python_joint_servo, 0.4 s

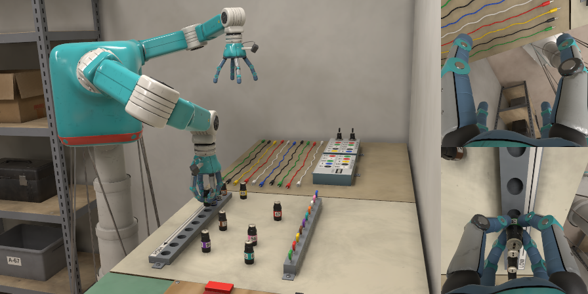R joints 42 75 -70 131 64 -74 -43, 294 -321 55, -1 -1 -100, -35 94 0, 17, tips 0 -15 122, 15 0 122, 0 15 122, -15 0 122. L joints 94 41 -64 90 -80 101 -19, 459 108 341, 0 0 -100, 0 -100 0, 126, tips 0 73 123, 73 0 123, 0 -73 123, -73 0 123. Torso joints 517. Base. Camera 185 -1582 498, 12 97 -23, 99 -13 -5
right.servo_j([0.728, 1.316, -1.214, 2.281, 1.125, -1.283, -0.752])
right.gripper.move(0.017)
right.move_thumb(0.000, -0.015, 0.122)
right.move_index(0.015, 0.000, 0.122)
right.move_middle(0.000, 0.015, 0.122)
right.move_ring(-0.015, 0.000, 0.122)
left.servo_j([1.637, 0.714, -1.115, 1.578, -1.395, 1.768, -0.339])
left.gripper.move(0.126)
left.move_thumb(0.000, 0.073, 0.123)
left.move_index(0.073, 0.000, 0.123)
left.move_middle(0.000, -0.073, 0.123)
left.move_ring(-0.073, 0.000, 0.123)
torso.move(0.517)
base.move(0.000, 0.000, 0.000)

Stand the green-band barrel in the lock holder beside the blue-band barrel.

right.servo_j([0.708, 1.289, -1.245, 2.239, 1.082, -1.254, -0.846])
right.gripper.move(0.002)
right.move_thumb(0.000, -0.006, 0.118)
right.move_index(0.003, 0.000, 0.116)
right.move_middle(0.000, 0.002, 0.115)
right.move_ring(-0.002, 0.000, 0.115)
